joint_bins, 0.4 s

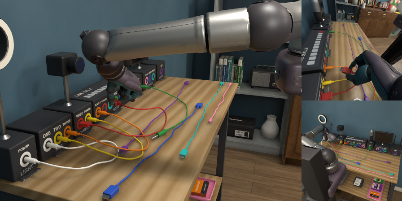R joints -67 91 -81 58 42 90 143, 574 234 909, 39 -23 -89, -50 -86 0, 6, tips 17 31 125, 17 60 126, 7 45 63, -10 43 56, -22 42 51. Torso joints 728. Base. Camera 184 998 1196, 33 -89 -32, -94 -35 0

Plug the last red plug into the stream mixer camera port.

117 131 144 194 143 22 40 0 129 130 127 129 126 127 128 128 128 128 128 128 128 128 128 126 128 128 128
